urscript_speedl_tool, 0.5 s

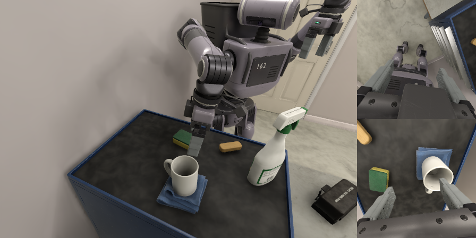R 58 340 385, -12 99 2, -16 0 -99, 94. L 526 172 707, 0 100 0, -91 0 -42, 94. Camera 1467, 2 58 82, 100 -3 0

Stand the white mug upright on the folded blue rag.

halt
